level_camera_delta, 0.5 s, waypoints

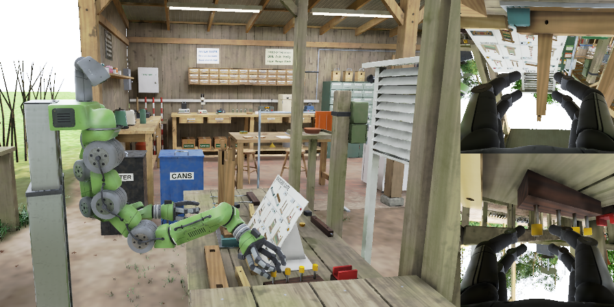R 149 570 1094, 63 49 -60, 69 0 73, 37, tips 18 -27 146, 18 27 146, -18 26 146, -18 -27 147. L -139 519 1502, 99 0 13, -13 0 99, 52, tips 19 34 146, 18 -34 146, -18 -34 146, -18 34 146. Base. Camera 1364, 0 18 98, 100 -1 0

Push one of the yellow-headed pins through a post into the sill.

R500500500500500500483t500508500i500491500m500491500r500509500 L500500500500500500501i500499500m500499500r500500500 B500500500
